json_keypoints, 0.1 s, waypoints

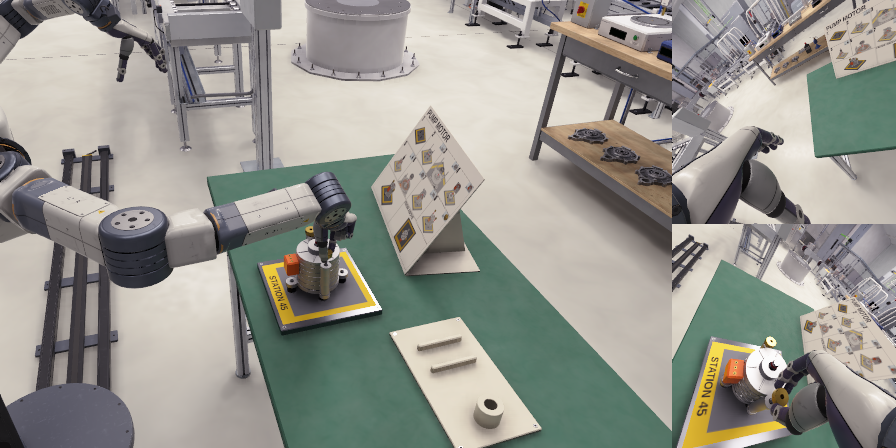R 529 -561 1014, 0 0 -100, 83 56 0, 18, tips 15 29 124, 25 62 125, 7 63 125, -10 43 56, -22 42 51. L 496 86 1226, 0 0 -100, -100 0 0, 96, tips 15 12 123, 21 -106 124, 4 -106 125, -13 -107 122, -28 -104 102. Camera -127 -1220 1714, 60 58 -56, 71 -70 4
{"right": {"points": [528.7, -561.5, 1134.4, 512.9, -572.1, 1014.4, 544.3, -550.5, 1014.4], "thumb": [15.0, 29.3, 124.2], "index": [24.5, 61.7, 125.1], "middle": [6.6, 63.1, 125.0], "ring": [-10.3, 43.1, 56.1], "little": [-22.0, 41.9, 50.9]}, "left": {"points": [495.7, 85.7, 1345.7, 437.6, 85.5, 1225.7, 553.6, 85.7, 1225.6], "thumb": [15.1, 12.0, 123.1], "index": [21.1, -105.7, 124.2], "middle": [4.0, -106.2, 125.3], "ring": [-12.5, -106.9, 121.5], "little": [-28.1, -104.4, 102.2]}}

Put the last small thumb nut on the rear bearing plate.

{"right": {"points": [529.4, -560.7, 1127.3, 519.5, -567.1, 1007.3, 539.0, -553.8, 1007.3], "thumb": [17.3, 42.7, 119.8], "index": [23.0, 54.5, 122.7], "middle": [6.3, 57.1, 122.8], "ring": [-10.6, 42.6, 55.9], "little": [-21.5, 41.5, 51.2]}, "left": {"points": [495.7, 85.3, 1345.6, 437.6, 85.2, 1225.7, 553.6, 85.3, 1225.6]}}
